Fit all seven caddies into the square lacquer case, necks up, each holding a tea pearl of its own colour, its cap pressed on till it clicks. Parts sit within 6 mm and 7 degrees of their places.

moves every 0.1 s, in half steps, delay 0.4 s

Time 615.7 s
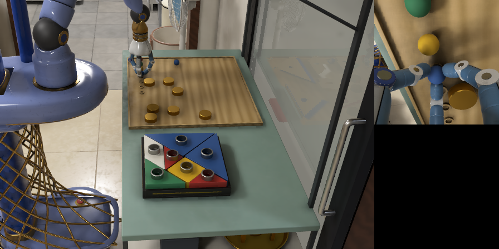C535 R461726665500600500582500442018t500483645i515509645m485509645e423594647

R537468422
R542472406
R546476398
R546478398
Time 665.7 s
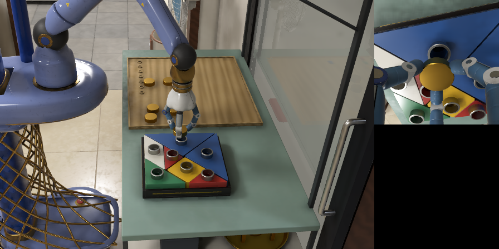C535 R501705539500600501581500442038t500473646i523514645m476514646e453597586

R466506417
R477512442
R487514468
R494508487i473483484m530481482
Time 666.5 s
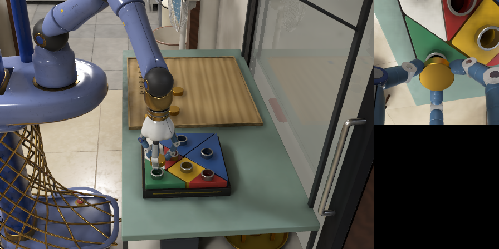C535 R486705504500600501581501442038t500473646i523514645m476514646e451604565

R501508502498500501500
R501518502e512510504
R503528501
R501534502
R500532500
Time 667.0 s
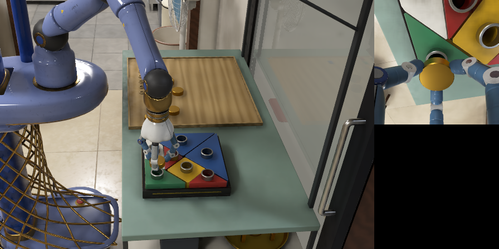C535 R486706503500600500581500442038t500473646i523514645m476514646e451604565

R500528500
R500524500
R498524501
R498520501
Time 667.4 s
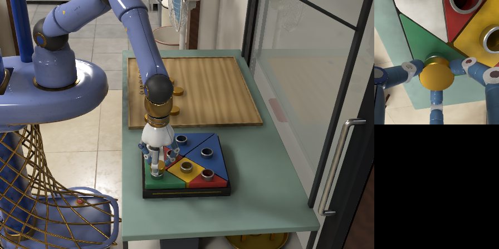C535 R486711503499600500581500442038t500473646i523513645m476514646e453607565

R498520501
R500518500
R500516500t500518492i478487489m523486488
R500506500t500506498i492495497m509495497
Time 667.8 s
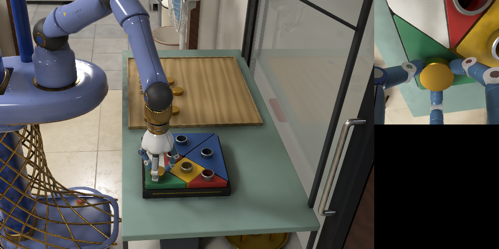C535 R486716503500600499581500442038t500473646i523513645m476514646e455609563

R500496500t500499500i500500501m500500501
R500496500t500499500i501501500m499500500
Rt500499500i501501500m499501500
Rt500499500i501501500m499501500
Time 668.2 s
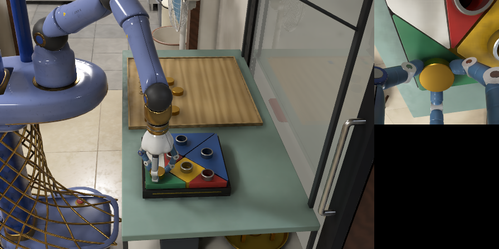C535 R486716503500600499581500442038t500473645i523514645m476514646e455609563

Rt500496500i504502500m496502500
Rt500494500i505503500m495503500
Ri504502501m496502500
R498498501t500497501i503501501
R500488500
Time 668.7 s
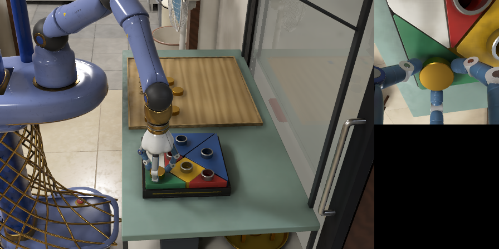C535 R486716503500600500581500442044t500470646i526515646m473516646e454609563

R501476502
R503464514
R503460533t500498500i503502500m498501500
R506468561t500495500i505503500m495503500
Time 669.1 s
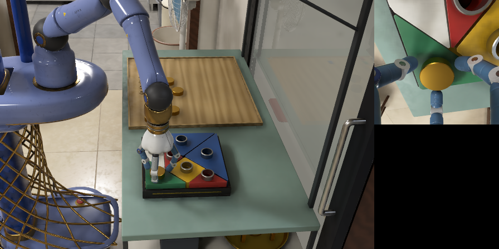C535 R486715503500600500581500442055t500464646i530518647m469518646e454609563

R509480585501498502500
R511490604
R511498610
R510502613500498500500
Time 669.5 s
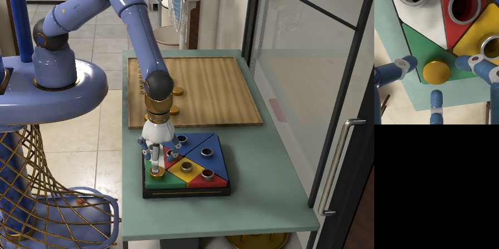C535 R487708508500600499581500441058t500463647i532518647m468518646e452604567

R512504612
R512506612503498501500
R512508612503498501500e492486559
R510510613e492488559
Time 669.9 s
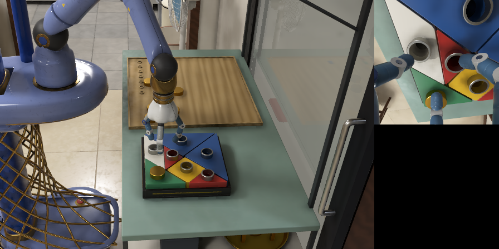C535 R489707529500600499582500442066t500459647i535520647m464521646e450596580

R510512613502498499500e491492556
R510514613e492494551
R511516610502498499500
R511518610501498502500
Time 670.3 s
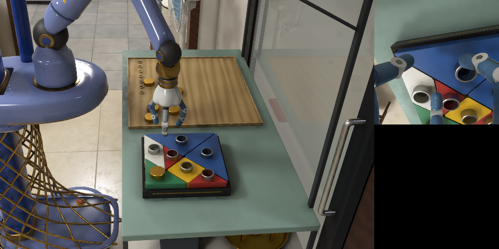C535 R491708553500600499583500444066t500459647i535520647m464521646e448592592

R511520610
R511524608502498499500
R508528601
R507536578
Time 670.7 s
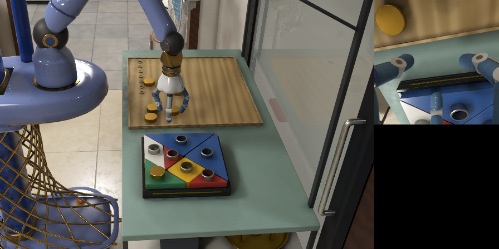C535 R494711576500600500583500445066t500459647i535520647m464521646e446590604

R505542553
R502540525
R500530506
R500516500
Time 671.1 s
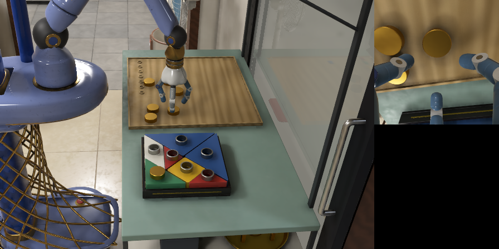C535 R496717598500600500584500446066t500459647i535520647m464521646e446592614

hold
hold
hold
R497508499
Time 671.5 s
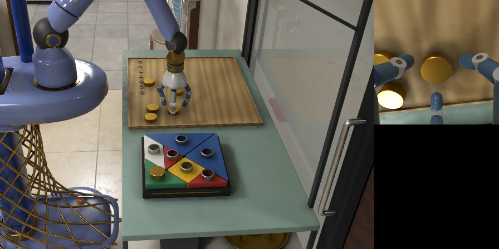C535 R496724602500600500584500445066t500459647i535520647m464521646e450596618

R497516499t500503500i497499500m502499500
R497514499t500509500i493496500m507496500
Rt500512500i490494500m510494500
Rt500513500i489494500m510494500
Rt500506500i495497500m509495500
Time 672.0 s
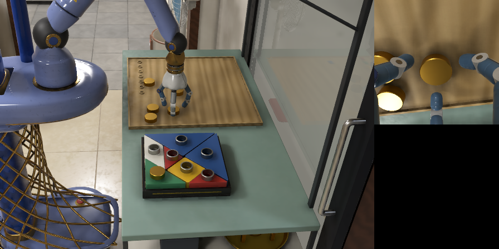C535 R496725603500600500584500446066t500459647i535520647m464521646e451597617

Rt500501500i499500500m504498500
Rt500506498i493495497m505497498
Rt500515494i482489492m515491493
R500498500t500519492i478487489m519489490
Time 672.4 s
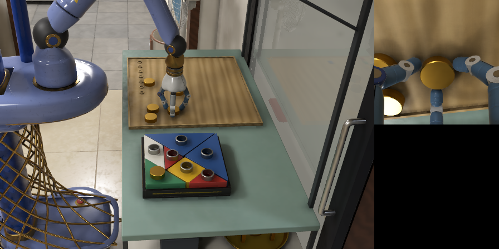C535 R496727602500600500584500446044t500471647i526515647m473515646e452598617

R502488499t500517493i479487490
R503474495500502500500
R508460472500508500500t500517493
R513454445500514500500i479486490m519489491
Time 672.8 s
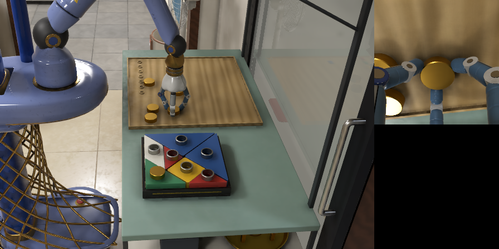C535 R496727602500600500584500446040t500473647i525515646m476514646e452598617

R523454418500524500500
R528458402498532501500
R530464393498536501500
R529468391500540500500
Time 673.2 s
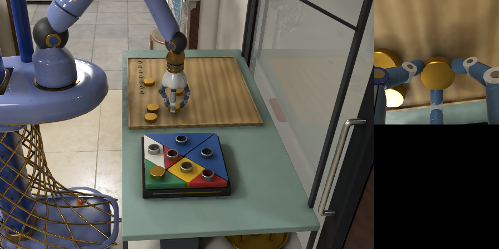C535 R496722600500600500583500444039t500474646i524515646m476514646e450595616

R528472389500542500500e527520466
R528476389500540500500
R529478391498540501500
R531480391498540501500
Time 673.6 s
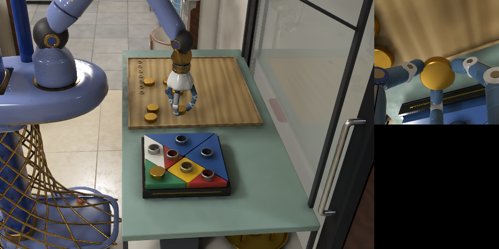C535 R502713581500600500569500428038t500474646i525515646m477514646e450595609

R530482389499540498500t500518492i478485489m520488490
R530484389499540498500t500521491i475484487m522487488
R528486389499538498500t500518492i478485489m520488490
R530488389499534498500t500521491i475484487m522487489
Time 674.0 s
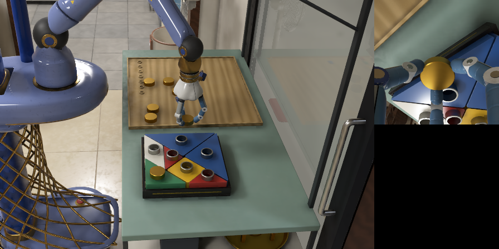C535 R508708558499600500545501411038t500474646i525515646m477514646e457600601

R530490389499526498500t500523489i473482484m525485486
R530494389499516498500t500524489i471481483m526484485
R527500398499508498500
R523506412
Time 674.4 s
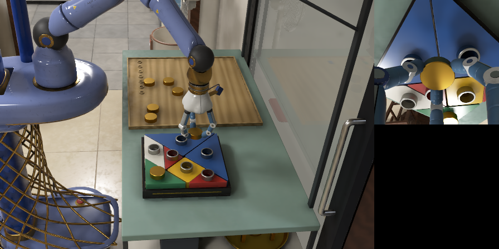C535 R514704535499600500517501402038t500474646i525515646m477514646e463609588

R516512440
R510516467
R504510488
Rt500518493i479485489m519489491
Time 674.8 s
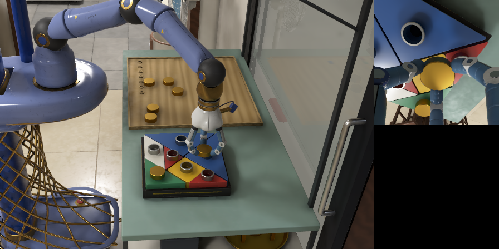C535 R520703513499600501504501400038t500474646i524514646m477513646e467623570

Rt500517493i480486490m518490492
R500500500
hold
R500508500
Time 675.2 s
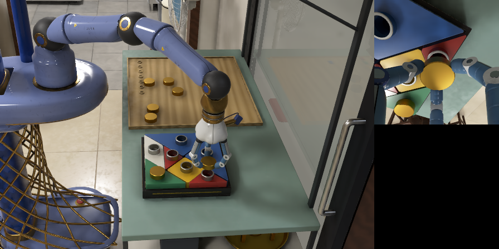C535 R522706504499600500504500400038t500474646i524514646m477513646e466633561

R500518500499500498500
R500528500
R500532500
R500532500
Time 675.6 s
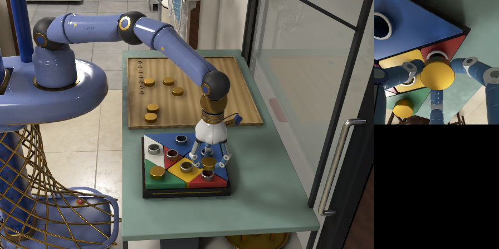C535 R523706504500600500504500400038t500474646i525514646m477514646e466632561

R500528500
R500526500
R500524500
R500518500
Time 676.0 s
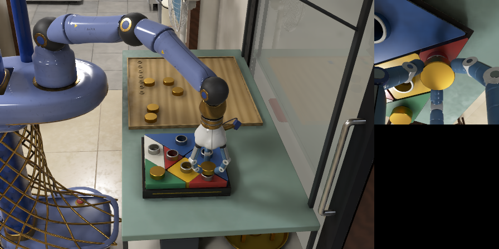C535 R523711504500600500504500400038t500474646i525514646m477514646e467634561

R500520500t500520492i477484488m520487490
R499520498t500522490i474482485m523485487
R499518498t500518493i479486490m519488491
R500508500t500506498i492495498m507496498
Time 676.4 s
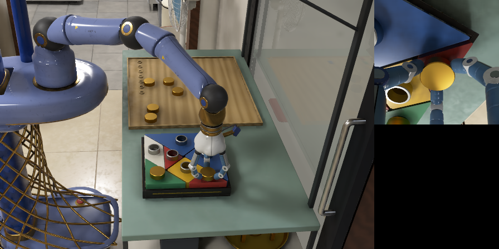C535 R523716504501600500504500400038t500474646i525514646m477514646e467636561

R500498500t500499500i500500501m500501501
R500496500t500499500i501501500m499501500
Rt500499500i501501500m499501500
Rt500498500i502501500m498501500
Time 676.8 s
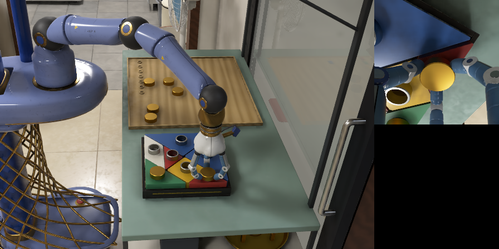C535 R523716504501600500504500400038t500474646i525514646m477513645e467636561

Rt500494500i504502500m495503500
Rt500493500i505503500m494503501
Rt500495500i503502500m496502501
R500498500t500498500
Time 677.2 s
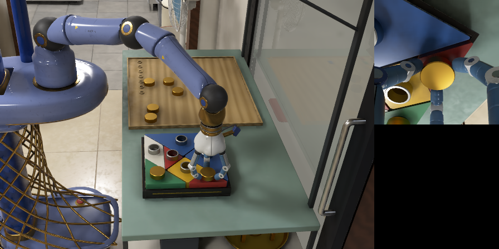C535 R523716504501600500504500400043t500471647i527516647m475515646e467636561

R500488500
R498476501
R494466513e502474518
R488462527t500498500i502501500m498501500e502456537
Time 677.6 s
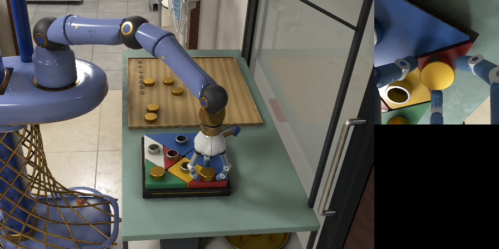C535 R523715504501600500504500400055t500464647i531518647m470518647e467636561

R478468556t500495500i505502500m495503500e501432561
R465478579e496418582
R458488594
R453494600i501501500
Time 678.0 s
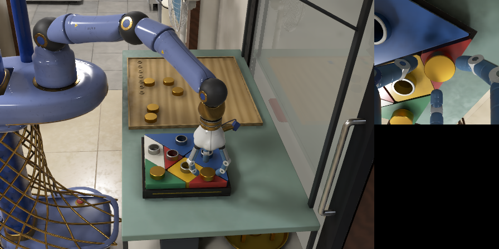C535 R522710505501600500504500400055t500464647i531518647m469518647e467633563

R454500604501498504500
R454502604
R454504604
R452506602501498502500
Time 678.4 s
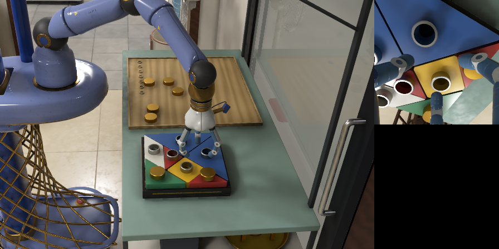C535 R515706522502600500504500400065t500459647i535520647m465520647e466617578

R454508602
R454510604
R454510604
R454512602e462472557
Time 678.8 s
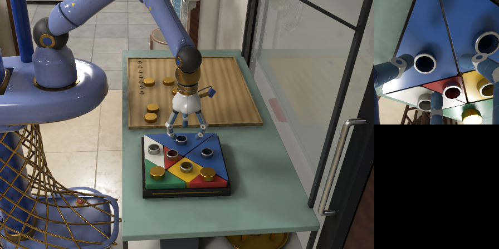C535 R505707543501600500505500400065t500459647i535520647m465521647e460604594

R454512602501498502500
R456514601
R456518601
R455520599
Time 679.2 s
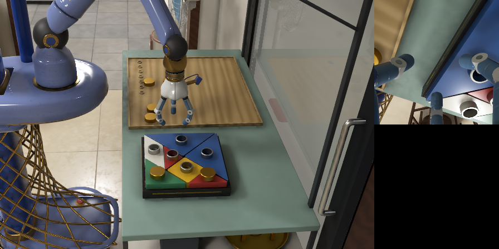C535 R495709565501600500505500400065t500459647i535520647m465521647e451595606

R456522597
R459526592
R468534570
R480540547
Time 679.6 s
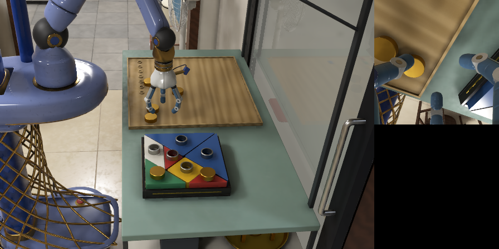C535 R486713586501600500506500400065t500459647i535520647m465521647e443590616

R489538523
R496530508
R498516501
hold
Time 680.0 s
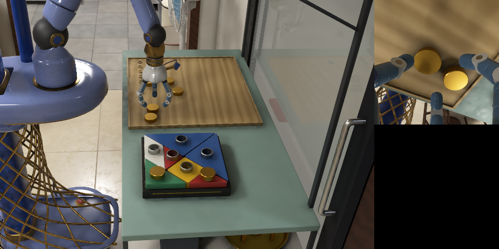C535 R478719603500600499506499400065t500459647i535520647m465521647e438589624

hold
hold
R500510500
R498518501501498502500t500503500i497498500m503498500
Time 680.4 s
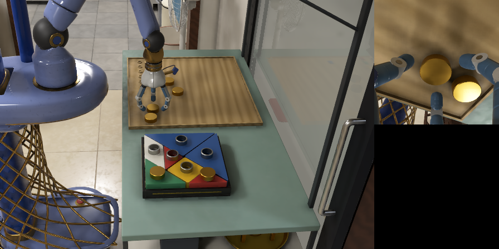C535 R477725605500600500506500400065t500459647i535520647m465521647e442592624

R499514498t500509500i492496500m508495500
R499506498t500512500i489494500m511494500
Rt500512500i489494500m511494500
Rt500504499i495497498m506497498
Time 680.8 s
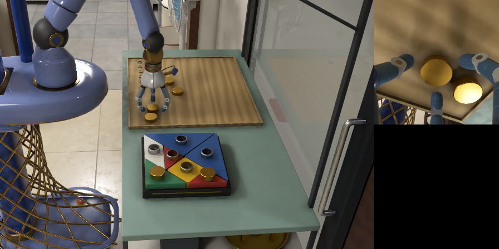C535 R477726605500600500506500400065t500459647i535520647m465521647e442592624

Rt500512495i485491493m515491493
Rt500521491i474485486m526485486
Rt500525488i470483482m530482482
R500498500
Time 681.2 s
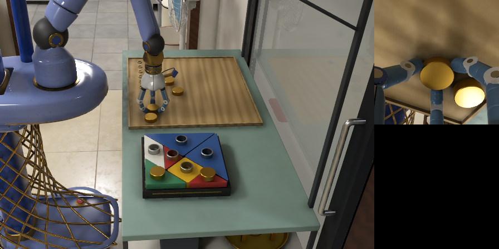C535 R477727604499600500507500400042t500472647i525515647m475515647e444593624

R500488500i471483483
R503476495
R508460478500504500500
R516450454500508500500
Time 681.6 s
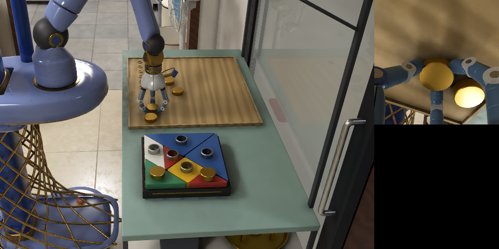C535 R477727604499600500507500400038t500473646i523513645m476514646e444593624

R525450429500514500500
R529458410500518500500
R534466398500520500500
R535472396498522501500e531514473
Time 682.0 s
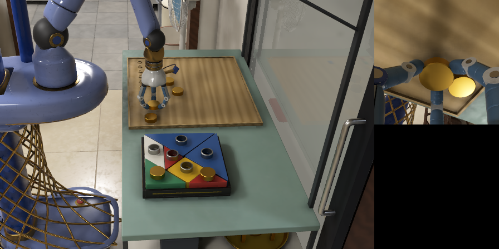C535 R478721602500600500505500400038t500473646i523514645m476514646e441591623

R535476396498524501500e537522473
R535478396498524501500
R534482394500522500500
R534484394500522500500
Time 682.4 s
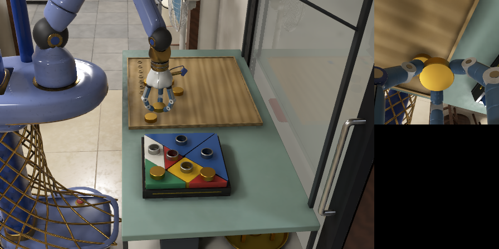C535 R484713583500600501492501400038t500473646i523514645m476514646e441589616

R535486396497522499500
R535488396497522499500
R534490394499520498500
R534490394500518500500
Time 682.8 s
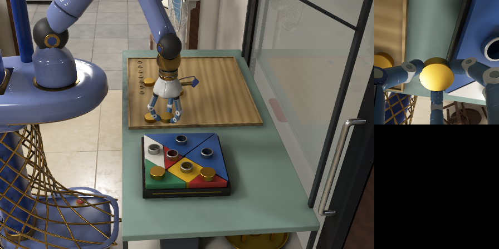C535 R492708561499600501475501403038t500473646i523514645m476514646e450594609

R534492394500512500500
R535496396499508498500m529481482
R532498405
R528500419
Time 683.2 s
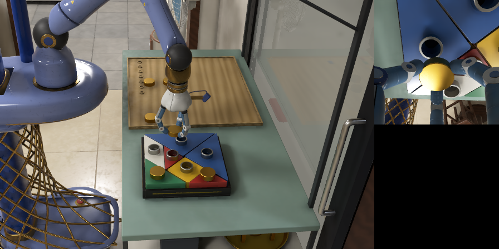C535 R499706538499600501461500408038t500473646i523514645m476514646e458602598

R519504443
R511508465
R506504485
hold
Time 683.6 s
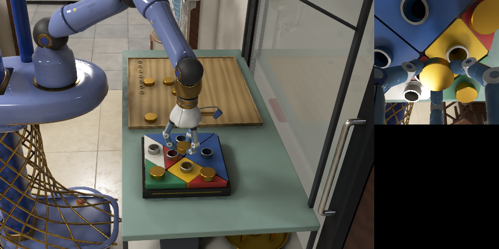C535 R506705518498600501456500410038t500473646i523514645m476514646e464612582

hold
R500500500
hold
hold
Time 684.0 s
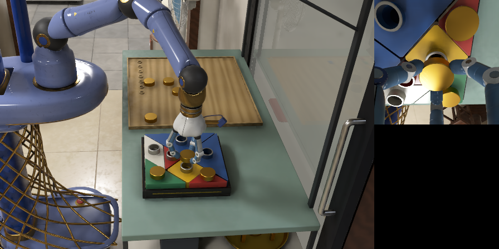C535 R508706511499600501456500410038t500473646i523514645m476514646e466618575

R498506501499502498500e506506506
R498516501e506508506
R501528502
R498534501
R500532500
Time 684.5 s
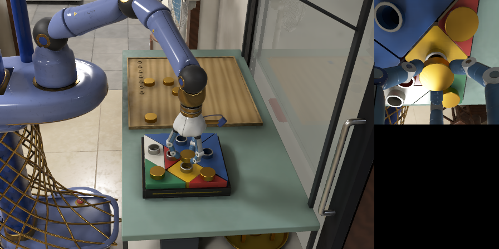C535 R508706511500600501456500410038t500473646i523514645m476514646e466618575

R500528500
R500526500
R500524500
R500518500
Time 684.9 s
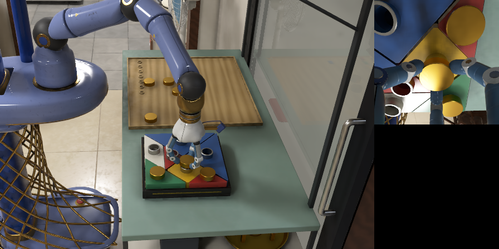C535 R508712511500600500456500410038t500473646i523514645m476514646e467620575

R500520500
hold
R500514500t500518492i478487488m524487488
R500506500t500507498i492495497m509495497
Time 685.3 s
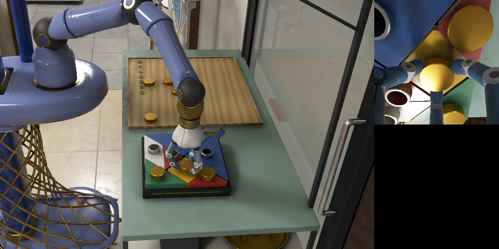C535 R508716511500600500456500410038t500473645i523514645m476514646e468622574

R500496500t500499500i500500501m500500501
R500496500t500499500i501501500m499500500
Rt500499500i501501500m499501500
Rt500499500i501501500m499501500
Rt500496500i504503500m496503500
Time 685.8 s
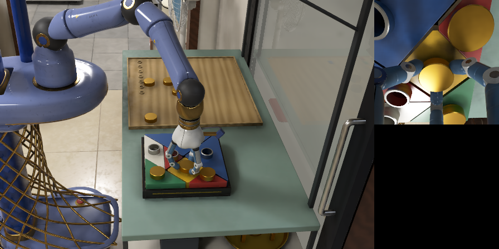C535 R508716511500600500456500410039t500472645i523514645m476514645e468623574

Rt500494500i505503500m495503500
hold
R501496502t500498501i503501501
R500488500
R499478503
